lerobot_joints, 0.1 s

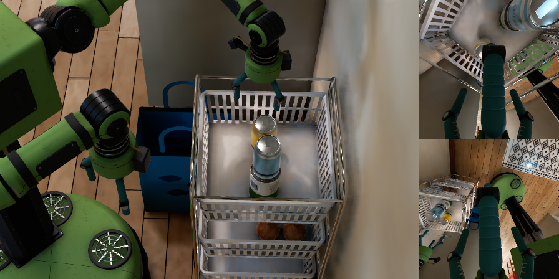R joints 112 2 -86 84 -69 97 -96, 406 78 1110, 0 0 -100, 0 -100 0, 102. L joints 33 101 -50 99 97 -72 26, 330 541 910, -1 -1 -100, 45 -89 0, 102. Torso joints 723. Camera 1012 -252 2240, -42 38 -83, 68 73 -1
{"right_j1.pos": 111.8, "right_j2.pos": 1.7, "right_j3.pos": -85.8, "right_j4.pos": 83.5, "right_j5.pos": -68.8, "right_j6.pos": 96.8, "right_j7.pos": -96.1, "right_grip.pos": 100, "left_j1.pos": 32.8, "left_j2.pos": 101.2, "left_j3.pos": -50.4, "left_j4.pos": 98.6, "left_j5.pos": 97.4, "left_j6.pos": -72.3, "left_j7.pos": 26.3, "left_grip.pos": 100, "t1.pos": 723.0}

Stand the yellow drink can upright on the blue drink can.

{"right_j1.pos": 111.8, "right_j2.pos": 1.7, "right_j3.pos": -85.8, "right_j4.pos": 83.6, "right_j5.pos": -68.7, "right_j6.pos": 96.8, "right_j7.pos": -96.1, "right_grip.pos": 100, "left_j1.pos": 29.8, "left_j2.pos": 95.8, "left_j3.pos": -53.8, "left_j4.pos": 92.4, "left_j5.pos": 94.4, "left_j6.pos": -66.0, "left_j7.pos": 31.5, "left_grip.pos": 100, "t1.pos": 723.1}
